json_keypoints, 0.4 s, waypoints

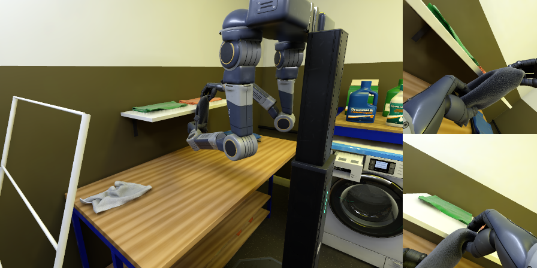R 503 -113 1207, 54 21 -81, 83 -3 55, 15, tips 15 30 125, 21 60 126, 4 61 126, -13 55 122, -28 56 109. L 482 -64 1076, 8 -100 2, -99 -9 -10, 14, tips 16 -30 125, 21 -59 126, 3 -59 125, -13 -53 122, -28 -54 110. Base. Camera -287 820 1354, 63 -72 -28, -76 -65 -3
{"right": {"points": [438.0, -138.1, 1304.8, 488.5, -112.1, 1197.6, 517.9, -113.0, 1217.0], "thumb": [15.3, 30.4, 124.6], "index": [21.1, 60.1, 126.0], "middle": [3.5, 61.3, 125.6], "ring": [-12.7, 54.8, 121.8], "little": [-27.9, 56.0, 109.3]}, "left": {"points": [471.8, 55.4, 1074.2, 465.1, -65.6, 1074.3, 498.8, -62.6, 1077.8], "thumb": [15.5, -30.0, 124.8], "index": [21.2, -59.2, 126.0], "middle": [3.4, -58.8, 125.3], "ring": [-12.9, -53.3, 122.2], "little": [-27.8, -54.0, 109.6]}, "base": [0.0, 0.0, 0.000]}

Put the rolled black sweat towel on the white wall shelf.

{"right": {"points": [438.3, -138.3, 1304.6, 495.2, -112.6, 1201.7, 511.9, -113.2, 1212.7], "thumb": [15.3, 34.4, 123.7], "index": [20.9, 57.4, 124.8], "middle": [3.6, 60.3, 125.3], "ring": [-12.6, 54.7, 121.6], "little": [-27.8, 55.9, 109.4]}, "left": {"points": [455.5, 91.0, 1151.3, 470.7, -17.8, 1101.9, 490.1, -14.9, 1105.6], "thumb": [14.7, -32.7, 124.3], "index": [21.2, -57.0, 125.4], "middle": [3.7, -58.1, 125.1], "ring": [-12.7, -52.9, 121.7]}, "base": [0.0, -0.1, 0.000]}
